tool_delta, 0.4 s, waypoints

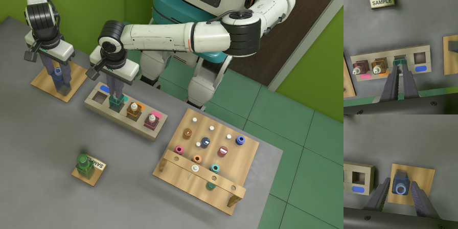R -249 901 590, 0 100 0, -90 0 44, 52. L -63 875 523, 0 100 0, -90 0 44, 11. Base. Camera 1008, 11 88 46, 99 -13 0

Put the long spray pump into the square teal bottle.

R500500500500500499481 L500500501500500501515 B500500500
